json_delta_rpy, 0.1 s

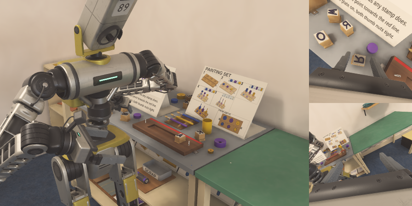R 388 -172 1141, 10 92 -38, 97 -18 -18, 110. L -336 373 862, -30 57 -76, 89 46 -1, 60. Base. Camera 1064 -587 1579, -71 60 -37, 64 77 0

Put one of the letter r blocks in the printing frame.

{"left": {"position": {"x": 0.1, "y": -0.1, "z": -2.1}}}
